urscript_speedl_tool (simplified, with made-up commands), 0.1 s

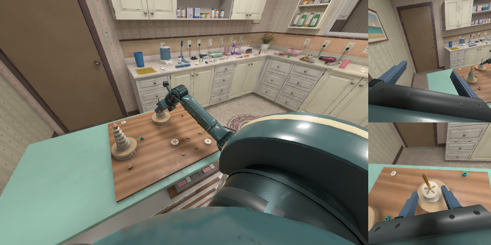R -131 392 596, -53 69 48, 67 0 75, 58. L -479 46 -111, -38 7 92, 87 38 33, 110. Base. Head -43 40. Camera 1361, 0 64 77, 100 0 0

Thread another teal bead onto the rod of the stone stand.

right: speedl(in_tool([-0.033, -0.121, -0.078, 0.20, 0.07, -0.20]), a=5)
right: rq_move(190)
left: speedl(in_tool([0.000, 0.000, 0.000, 0.00, 0.00, 0.00]), a=5)
left: rq_move(0)
set_base([0.000, 0.000, 0.00])
set_head([0.00, 0.00])
